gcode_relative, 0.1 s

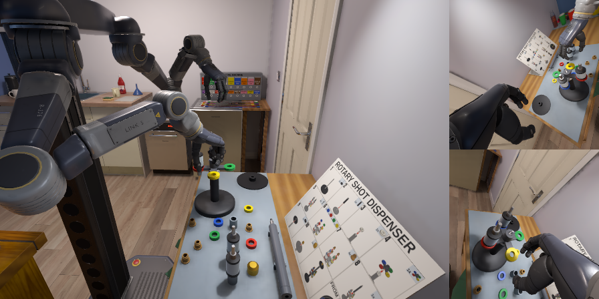R 411 -123 233, 1 -1 -100, 72 69 0, 47, tips 15 15 124, 24 78 125, 6 78 126, -10 41 66, -21 39 60. L 411 201 373, 0 0 -100, -83 56 0, 44, tips 15 -17 124, 24 -76 125, 6 -76 125, -10 -40 66, -22 -39 59. Base. Camera 485 -734 565, -3 91 -42, 100 4 0

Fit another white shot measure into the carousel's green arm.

T1 G91 G1 X10.0 Y-19.1 Z-9.1 A0.6 B-0.1 C-0.3 S47.2
